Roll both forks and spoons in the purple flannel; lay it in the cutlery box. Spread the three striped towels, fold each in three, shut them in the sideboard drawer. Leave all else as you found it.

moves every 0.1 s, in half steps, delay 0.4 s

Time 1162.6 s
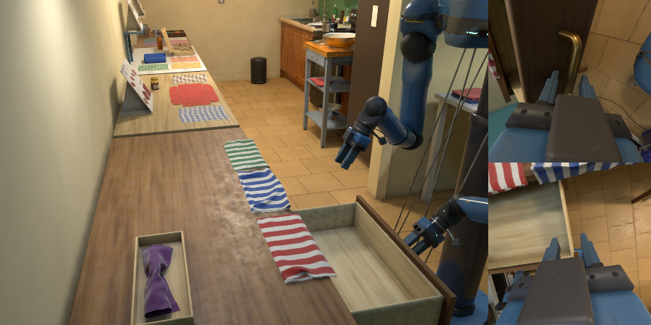C525 R585661580454588491481500598042e663654626 L627714520428568486567573513042e692637462

L506494502
R495498496 L513490502
R492498494 L522484504
R490500493502498501500 L522478504500500497500
R489500492505492504500 L515476504501500496500
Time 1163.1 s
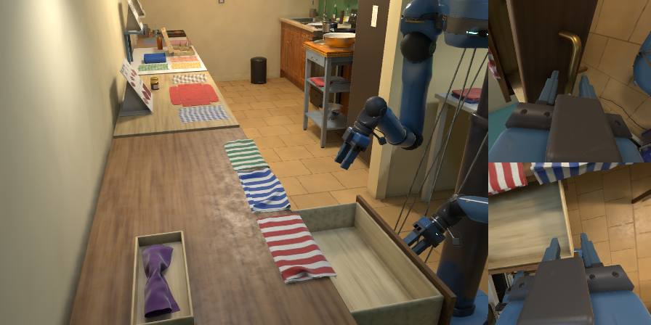C525 R584661580454588491481500598042e663654626 L627714521428568486567573513042e691637461

R488502489508484506500 L507470500500500493500
R488504483512476511500 L504460495501500488500
R487508478515472514500 L499450492504500488500
R486512475516470515500 L496446489504500488500
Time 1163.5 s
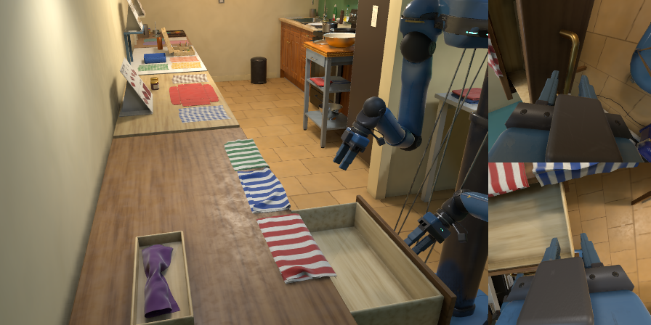C525 R583661578454588491479499598042e661655625 L632710521429569486568572513042e679636457

R483512472516470515500 L495448486502500487500
R482512474515470514500 L495450484502500487500
R482512474515472514500 L490452483503500490500
R482512471516474515500 L486454479
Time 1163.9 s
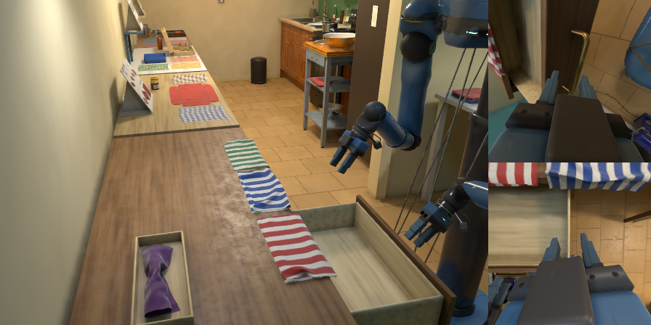C525 R579662574448585491462487592042e660655625 L632700520435575487574566514042e690632455

R482512471518476516500 L484458475
R482510474516478515500 L480464473
R484508475514480511500 L479468472
R485508476514482511500 L474470471498500499500
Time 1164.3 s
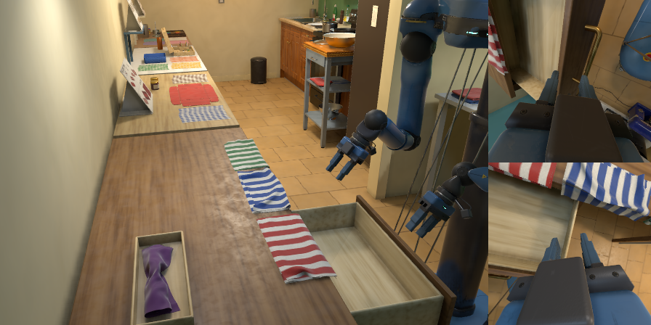C525 R575665568442580489445471578042e660655625 L630689516442581489579559516042e718629466

R484510475513482512500 L470470467
R482512474513480512500 L468472463
R480514470516478515500 L462478461
R480514467520476517500 L454484458500500503500
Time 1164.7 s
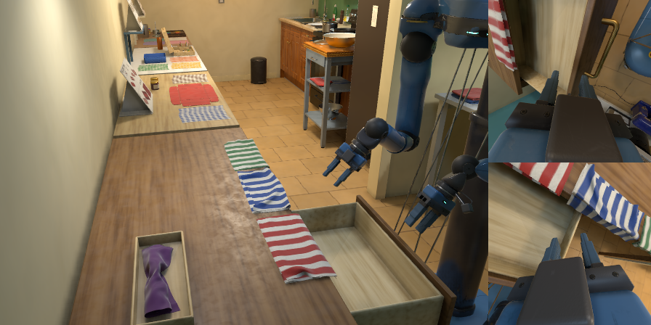C525 R571668561435575489436454562042e658655623 L625681510442581488579559516042e737629501

R479516464521478516500 L446490455498500509500
R480516467519480514500 L442494457496500515500
R481516468520482517500 L435498456496500519500
R481516468520482517500 L430502457496500522500
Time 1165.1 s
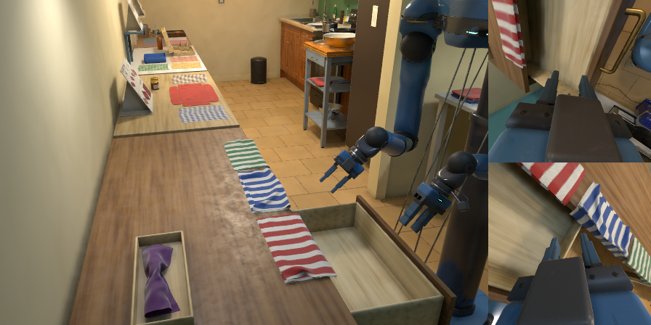C525 R567671556430570487433442547042e656655622 L617676502442581488579559516042e732634521

R481516468521482516500 L422506457496500522500
R481518468521482516500 L417508457494500521500
R481520468518484516500 L411512455494500521500
R483520470518484516500 L408518456496500522500
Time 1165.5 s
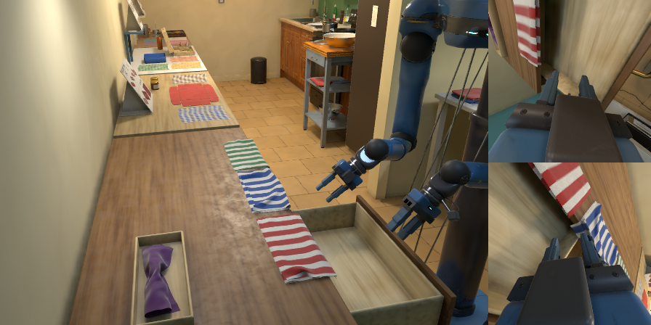C525 R563674548423563487436427526042e654655620 L603675492433573487572568514042e718642530

R486518472519484514500 L413520459497500520500
R488514476516486512500 L421520465497500518500
R490510483511490508500 L442518477496500512500
R494508491506494505500 L465512486497500508500
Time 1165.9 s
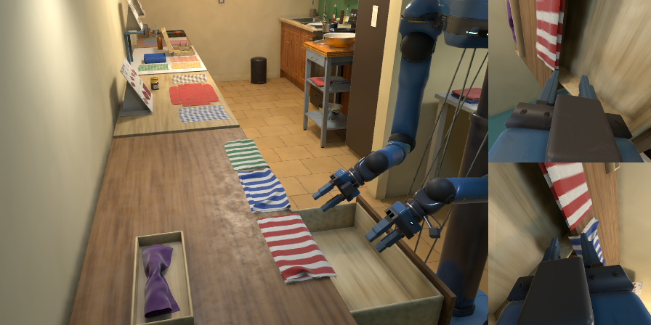C525 R558679541418555485443418506042e652655616 L584677483422560484559580511042e704649527

L484506495
R501500498
hold
hold
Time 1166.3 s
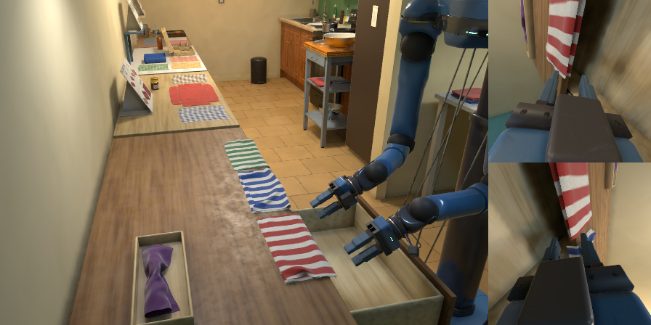C525 R555682537415550484450414491042e650655613 L569682476416551483550586509042e691653521

hold
hold
R499498502
R497498500
hold
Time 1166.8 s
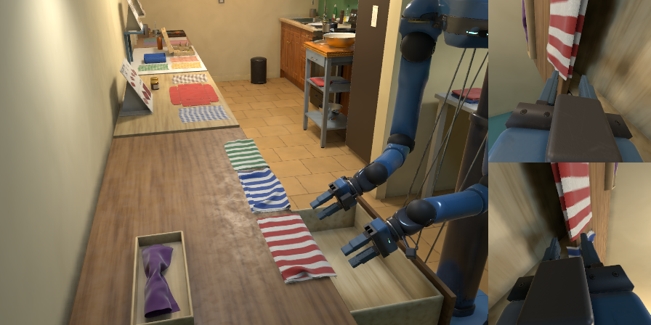C525 R555682536415550483451413491042e649655613 L567682475415550483549587509042e689654520

hold
hold
R497502500500500500518 L497502500500500500518
R494506498 L493506500
R488514496 L486514499
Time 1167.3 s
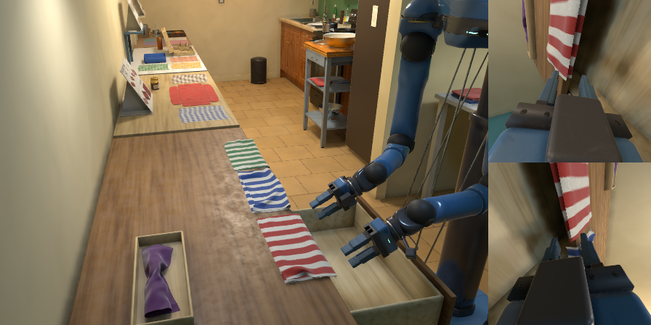C525 R555682536415550483451414491042e649655612 L567682475415550483549587509042e689654520

R482518494 L481518498
R475518494 L475518496
R472516494 L472516494
R472512494 L471512496
R470510493 L469510494
